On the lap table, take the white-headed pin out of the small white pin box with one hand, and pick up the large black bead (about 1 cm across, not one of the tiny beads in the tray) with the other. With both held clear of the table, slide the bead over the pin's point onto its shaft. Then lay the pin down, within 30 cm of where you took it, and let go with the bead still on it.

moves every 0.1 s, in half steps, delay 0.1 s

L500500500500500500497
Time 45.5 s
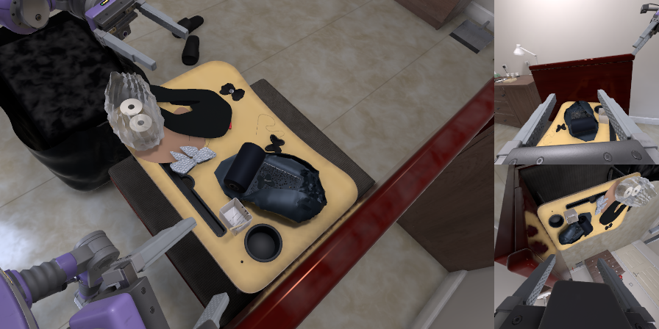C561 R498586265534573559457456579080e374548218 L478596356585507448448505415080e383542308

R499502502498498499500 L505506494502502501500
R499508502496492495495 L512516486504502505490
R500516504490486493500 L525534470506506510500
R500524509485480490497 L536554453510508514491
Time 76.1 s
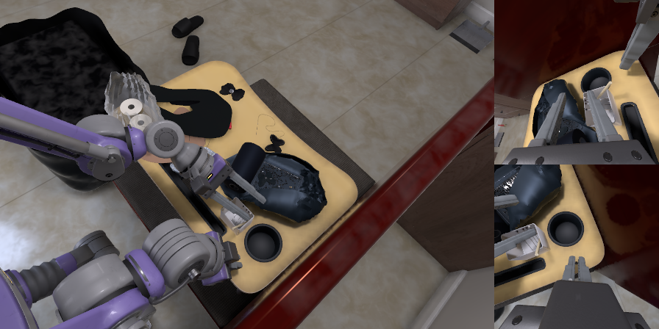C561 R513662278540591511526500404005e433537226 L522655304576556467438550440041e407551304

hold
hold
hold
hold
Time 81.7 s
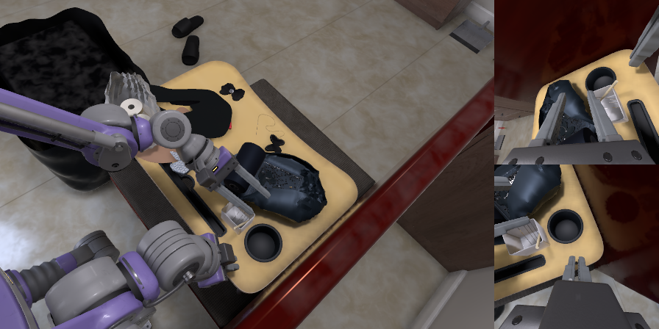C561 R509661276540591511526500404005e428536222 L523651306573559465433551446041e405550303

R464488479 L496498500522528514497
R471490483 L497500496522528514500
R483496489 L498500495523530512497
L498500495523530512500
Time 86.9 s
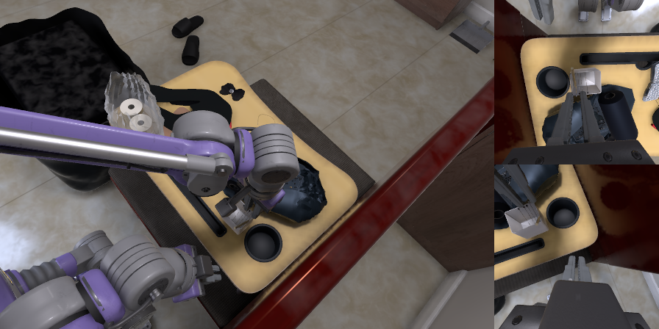C561 R502659271540591511526500404005e422535216 L519655303500600500430500571013e421560295

L501504498
L501510498
L501512498
L500508500
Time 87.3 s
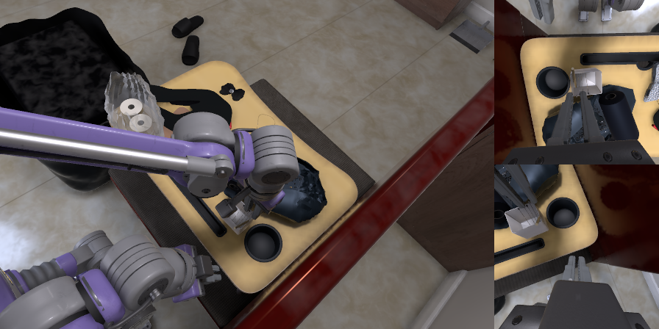C561 R502659271540591511526500404005e422535216 L520656303500600500430500571013e422561295

L500506500
L500504500
hold
L500502500
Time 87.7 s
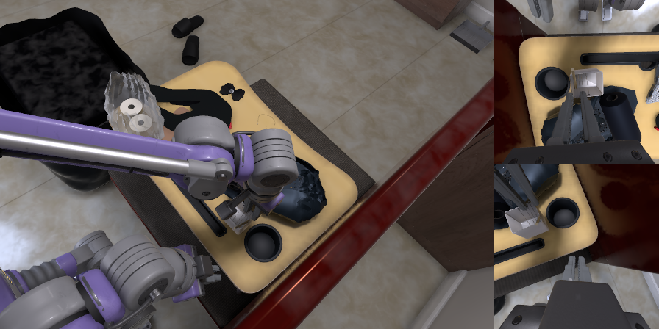C561 R502659271540591511527500404005e422535216 L520657303500600500430500571013e422561295

hold
hold
hold
hold
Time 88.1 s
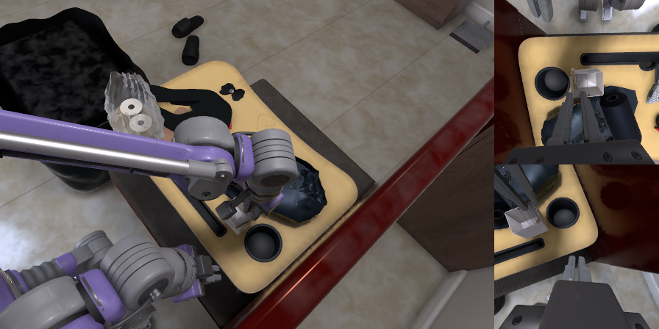C561 R502659271540591511526500404005e422535216 L520657303500600500430500571013e422561295

hold
hold
hold
hold
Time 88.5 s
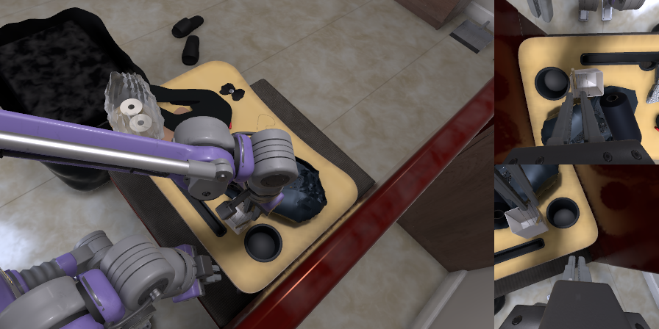C561 R502659271540591511526500404005e422535216 L520657303500600500430500571013e422561295

hold
hold
hold
hold
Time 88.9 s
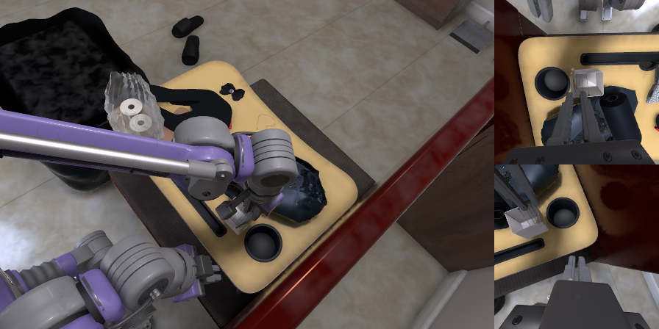C561 R502659271540591511526500404005e422535216 L520657303500600500430500571013e422561295

hold
hold
hold
hold
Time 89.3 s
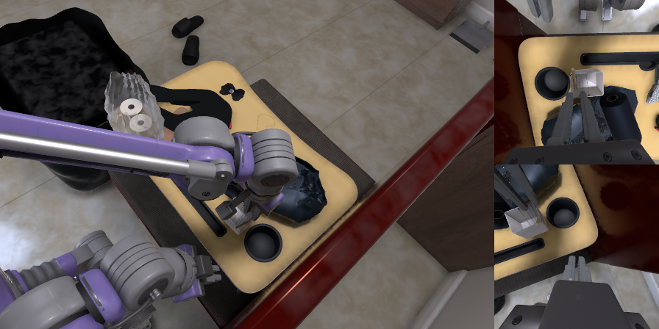C561 R502659271540591511526500404005e422535216 L520657303500600500430500571013e422561295

hold
hold
hold
hold
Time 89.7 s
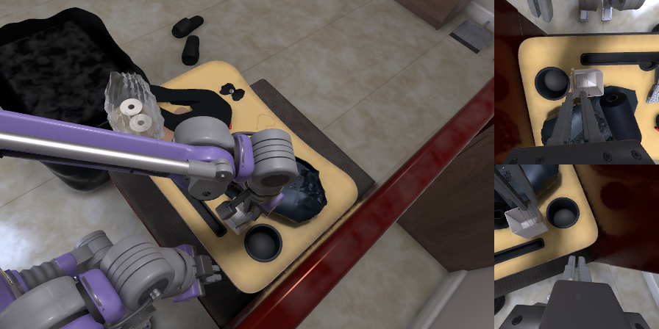C561 R502659271540591511527500404005e422535216 L520657303500600500430500571013e422561295

hold
hold
hold
hold
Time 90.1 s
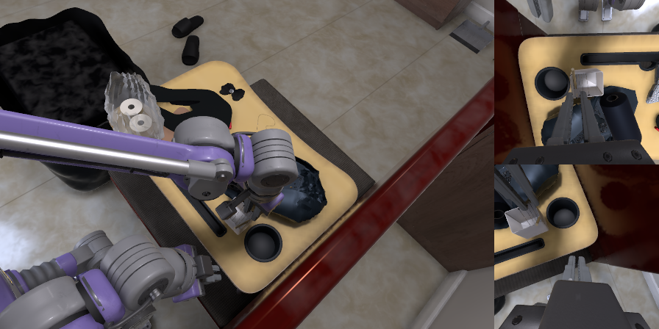C561 R502659271540591511527500404005e422535216 L520657303500600500430500571013e422561295

L500500500500500500495
hold
L500500500500500500495
L500500500500500500497
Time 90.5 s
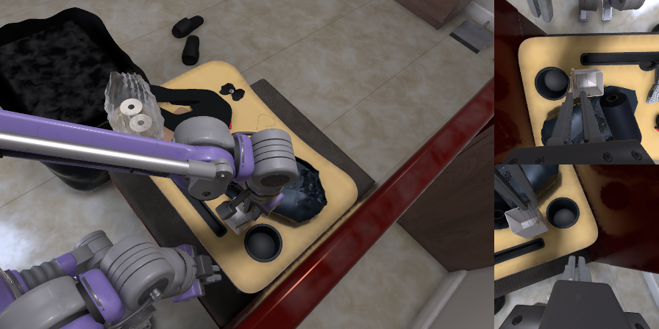C561 R502659271540591511527500404005e422535216 L520657303500600500430500571006e422561295

hold
L500500500500500500497
hold
hold
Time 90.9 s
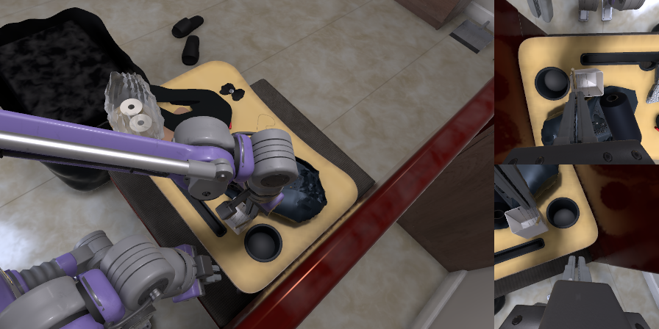C561 R502659271540591511526500404005e422535216 L520657303500600500430500571002e422561295

hold
hold
hold
hold
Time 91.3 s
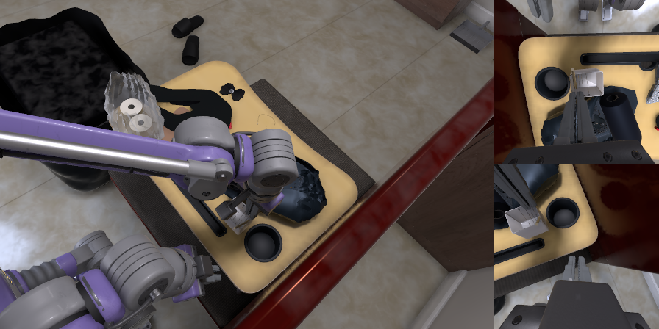C561 R502659271540591511526500404005e422535216 L520657303500600500429500571002e422561295

L502496501
L501486503
L501470503
L503454504
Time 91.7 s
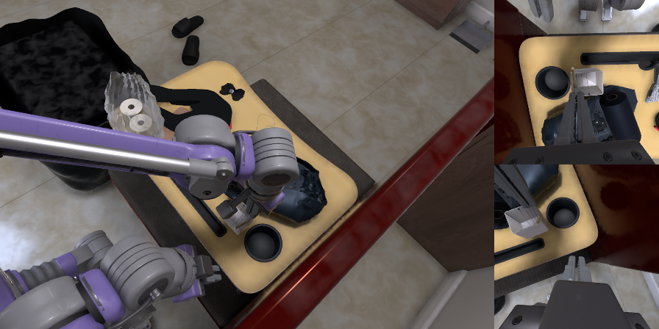C561 R502659271540591511527500404005e422535216 L520654303500600500429500571002e421560295

L503444504
L504442505
L503448504
L501458503
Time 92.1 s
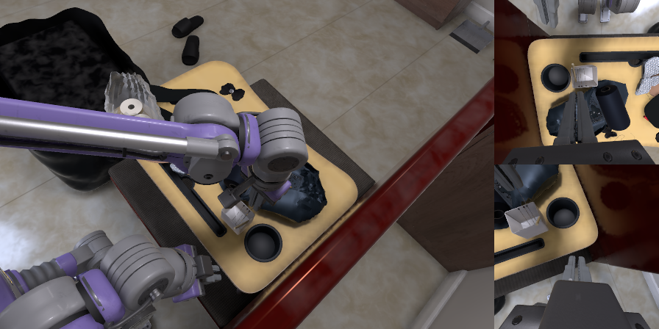C561 R502659271540591511526500404005e422535216 L521644304500600500430500571002e419558295

L501478503
L502494501
hold
L500500500
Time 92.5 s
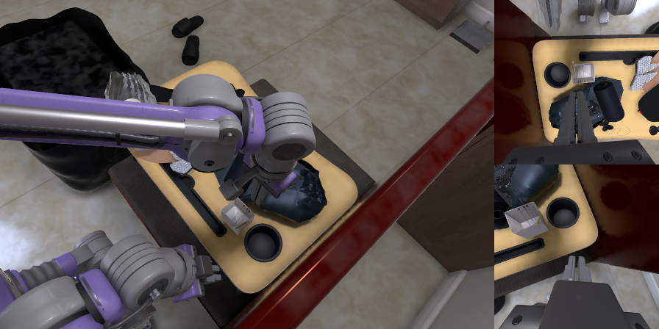C561 R502659271540591511527500404005e422535216 L521639304500600500430500571002e419558295

hold
hold
hold
hold
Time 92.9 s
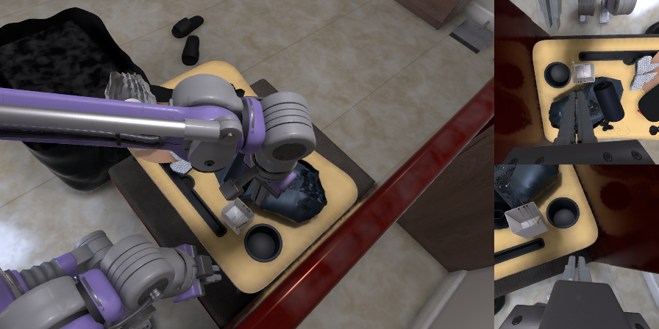C561 R502659271540591511527500404005e422535216 L521639305500600500430500571002e419558295

hold
hold
hold
hold
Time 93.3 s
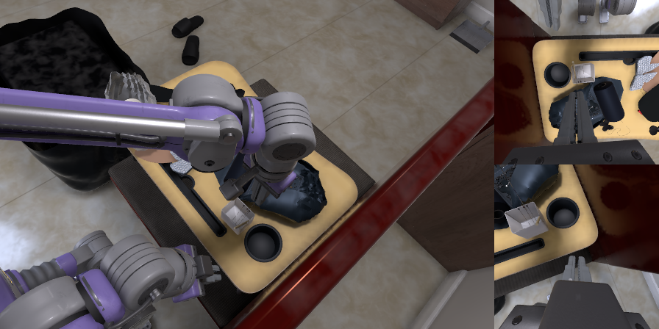C561 R502659271540591511527500404005e422535216 L521639305500600500429500571002e419558295

hold
hold
hold
hold
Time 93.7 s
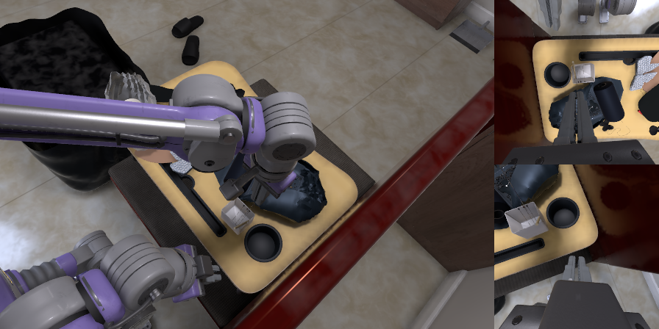C561 R502659271540591511527500404005e422535216 L521639305500600500430500571002e419558295

hold
hold
hold
hold
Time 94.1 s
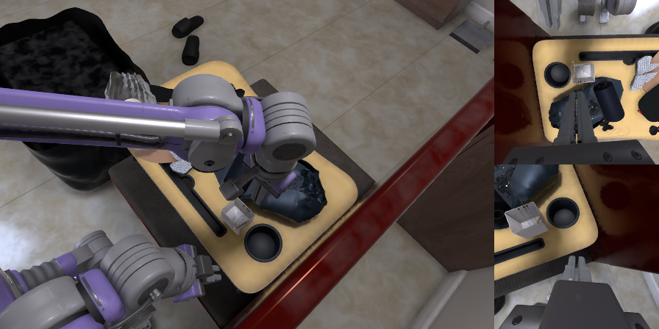C561 R502659271540591511527500404005e422535216 L521639305500600500430500571002e419558295

hold
hold
hold
hold
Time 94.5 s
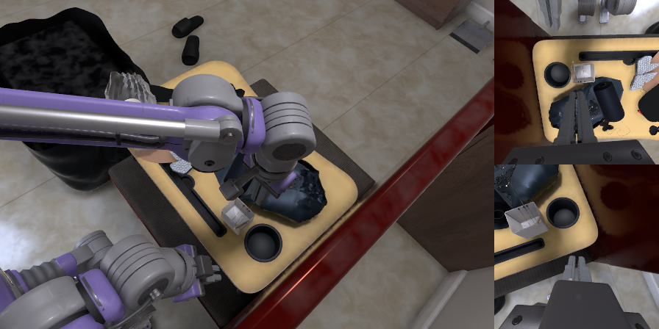C561 R502659271540591511527500404005e422535216 L521639305500600500430500571002e419558295

hold
hold
hold
hold
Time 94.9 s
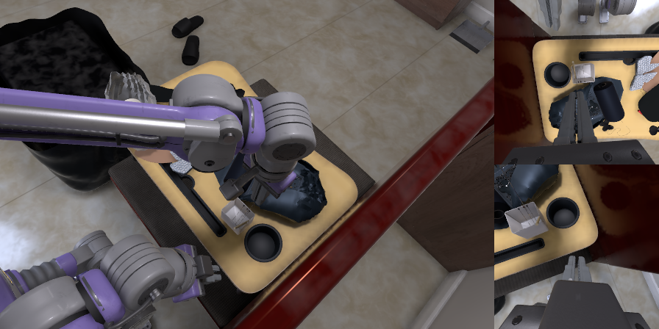C561 R502659271540591511527500404005e422535216 L521639305500600500430500571002e419558295

hold
hold
hold
hold
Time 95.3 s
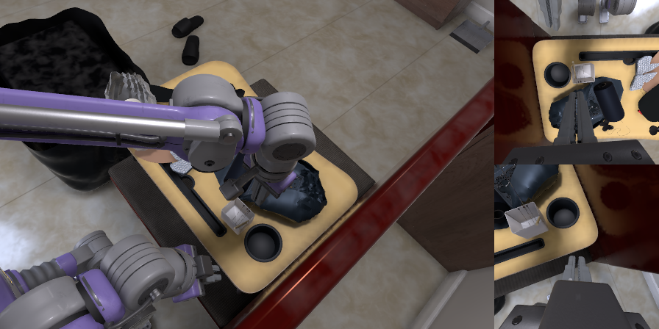C561 R502659271540591511527500404005e422535216 L521639305500600500430500571002e419558295

hold
hold
hold
hold
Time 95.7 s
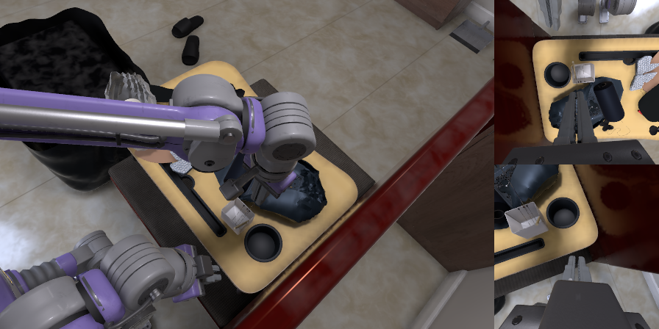C561 R502659271540591511527500404005e422535216 L521639305500600500430500571002e419558295

hold
hold
hold
hold
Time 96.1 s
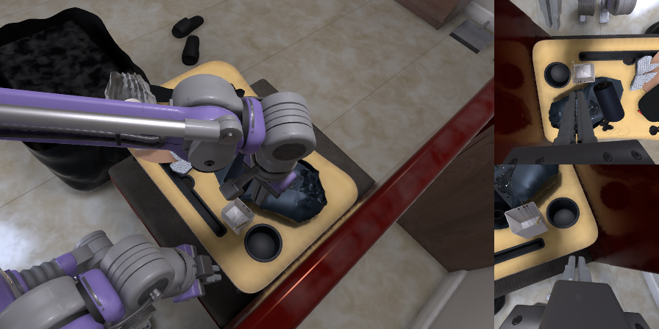C561 R502659271540591511527500404005e422535216 L521639305500600500430500571002e419558295

hold
hold
hold
hold
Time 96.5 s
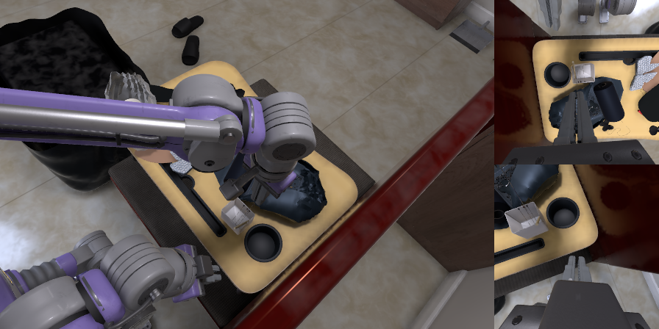C561 R502659271540591511527500404005e422535216 L521639305500600500430500571002e419558295

hold
hold
hold
hold
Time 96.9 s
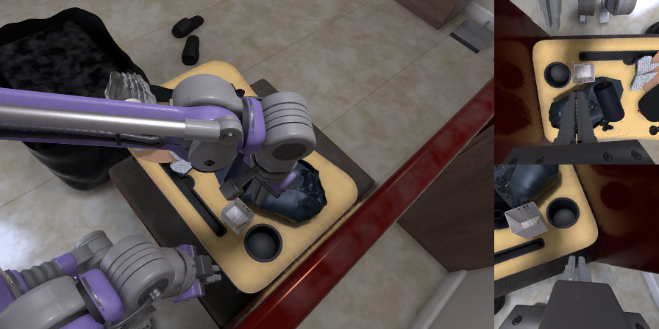C561 R502659271540591511527500404005e422535216 L521639305500600500430500571002e419558295

hold
hold
hold
hold
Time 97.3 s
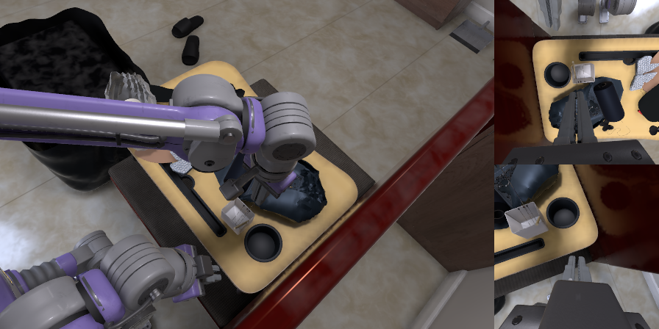C561 R502659271540591511526500404005e422535216 L521639305500600500430500571002e419558295

hold
hold
hold
hold
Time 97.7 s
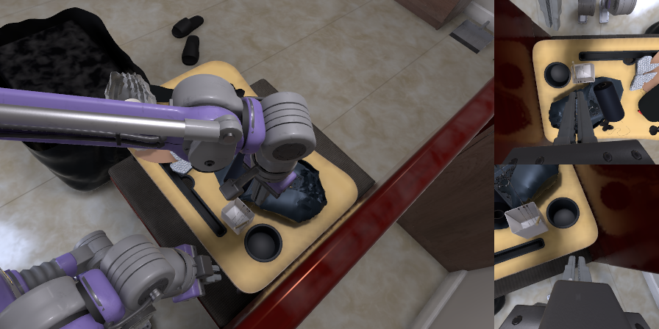C561 R502659271540591511527500404005e422535216 L521639305500600500430500571002e419558295

hold
hold
hold
hold
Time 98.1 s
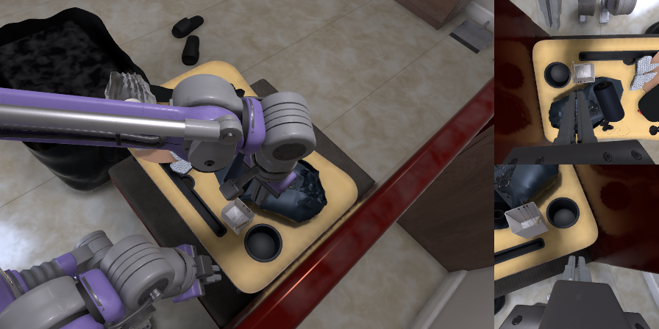C561 R502659271540591511526500404005e422535216 L521639305500600500430500571002e419558295

hold
hold
hold
hold
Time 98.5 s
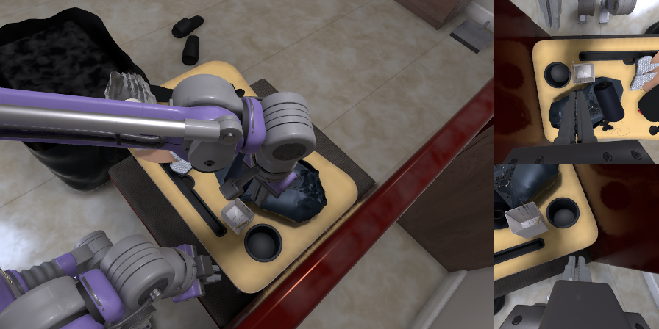C561 R502659271540591511526500404005e422535216 L521639305500600500430500571002e419558295

hold
hold
hold
R496496507505500503500 L492494503496494500500
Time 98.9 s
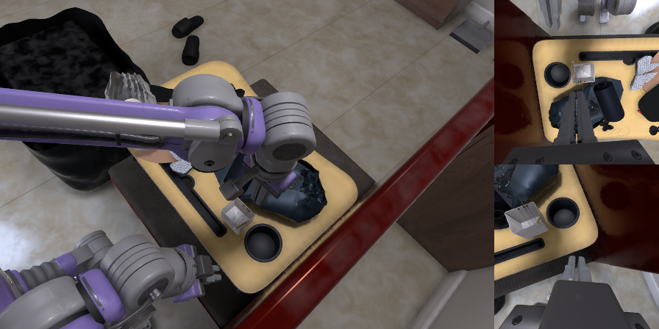C561 R502659271540591511527500404005e422535216 L521639305500600500430500571002e419558295

R490490515511498506500 L482488509491488500500
R483482525520496510500 L469478516484480501500
R476476533527494514500 L460472520479474501500
R473470538530494516500 L455470522477470501500
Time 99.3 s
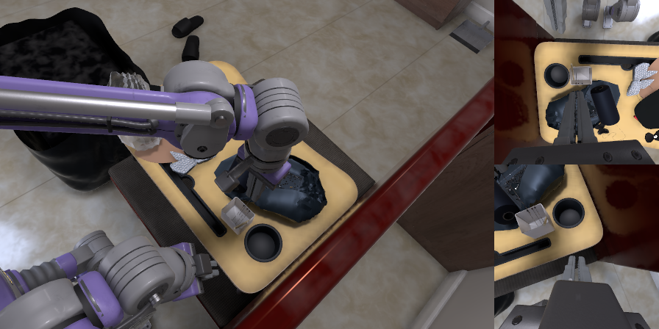C561 R499656275535591521528512405005e417535213 L516636307500600492422505562002e413554297

R472470540530494516500 L454470523475470500500
R472470540532494517500 L454472523475470500500
R474470541532496517500 L453478525477470501500
R476470542532496517500 L450486526477470501500
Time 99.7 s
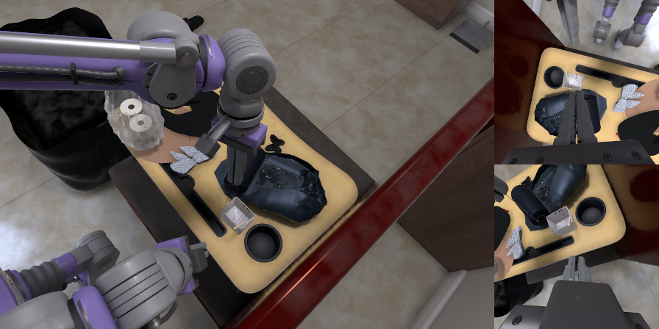C561 R493649285522586545528539412005e412535211 L505630312504596473409515539002e404549300

R473472542532494517500 L448490527475470500500
R472472544532494517500 L448494527475470500500
R473472547532494517500 L448494527477470501500
R475474548532494517500 L449494528477472501500
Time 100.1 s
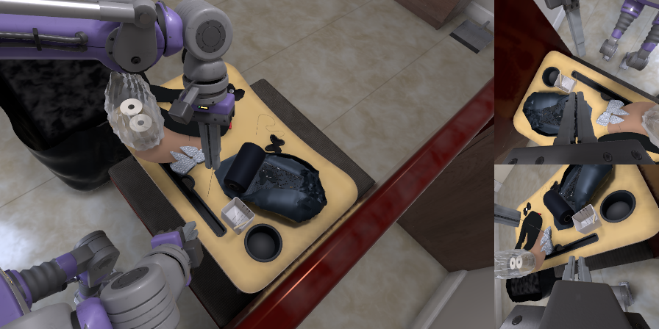C561 R488644293511577563526559423005e412535213 L495628317511591459403520517002e395544302

R476474546531494518500 L449494530477472501500
R476474546531494518500 L449494530477470501500
R476472546530494516500 L449494530477470501500
R474472545530494516500 L450494530475470500500
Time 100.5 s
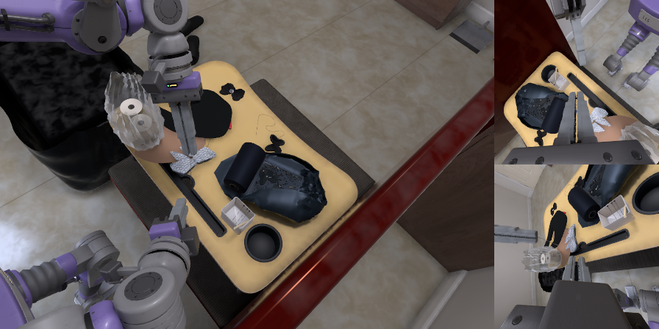C561 R483638303499561579520577440005e418535216 L484627324521583448402520492002e388542302

R474472545532494517500 L449492530475470500500
R476472546532494517500 L449492530477470501500
R477472544532494517500 L450494530476472503500
R475470543531494518500 L450494530477472501500
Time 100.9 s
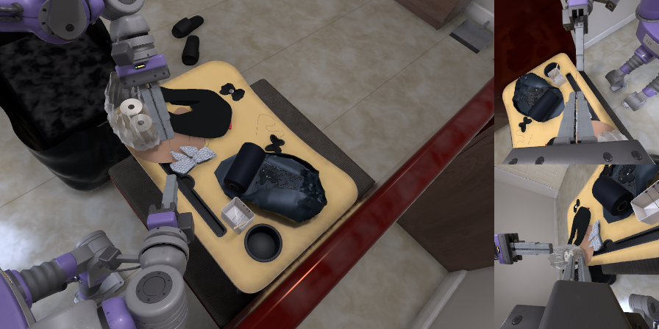C561 R478632313490541591513591460005e427535222 L473625330533572440407516467002e384540301

R475470543532494517500 L450494530477470501500
R476472542530494516500 L450492530477470501500
R478474538528494515500 L452492531477472501500
R484478530523496512500 L464494526482478500500
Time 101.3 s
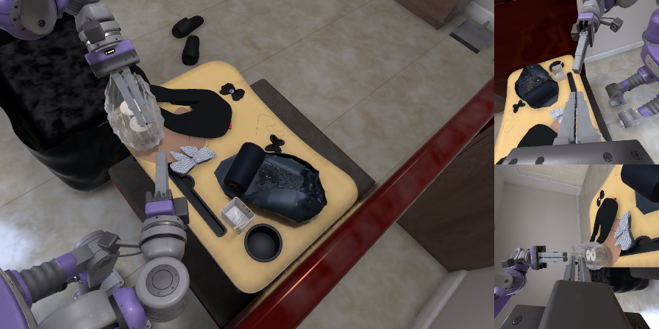C561 R472626322482518597502598482005e438538229 L463623337546562437416507446002e380539301

R490486520516498508500 L476498517488486501500
R495494509 L487498507495494502500
R499498502 L495500502497498501500
L500500500
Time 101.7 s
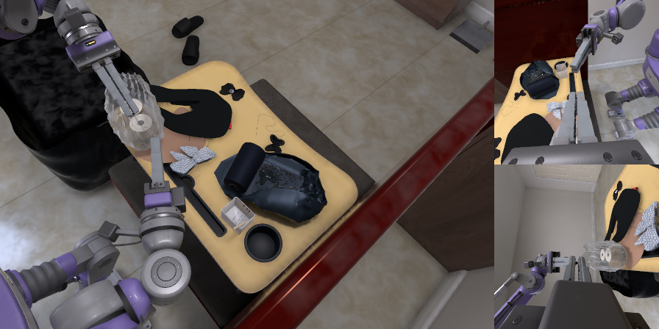C561 R471623326480507598497600492005e441540232 L458623340552557436422502438002e380539301

hold
hold
hold
hold
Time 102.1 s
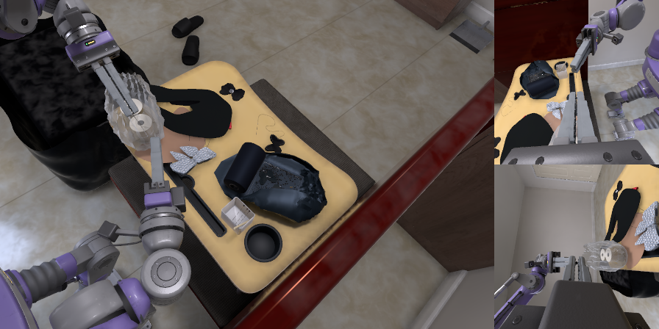C561 R471623325480508598497600492005e441540232 L458623340552557436422502438002e380539301

hold
hold
hold
hold
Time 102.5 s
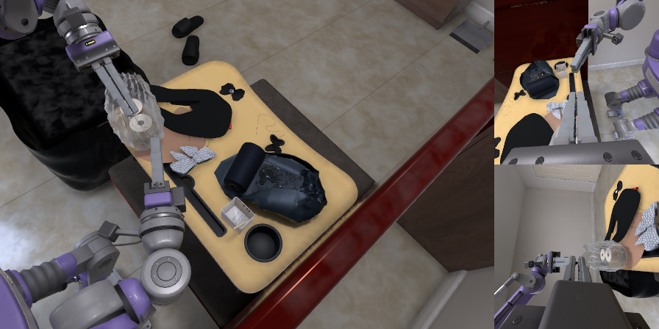C561 R471623325480508598497600492005e441540232 L458623340552557436422502438002e380539301

hold
hold
hold
hold
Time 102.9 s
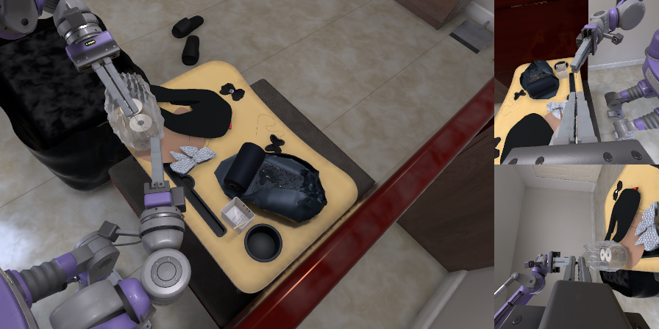C561 R471623325480508598497600492005e441540232 L458623340552557436422502438002e380539301

hold
hold
hold
hold
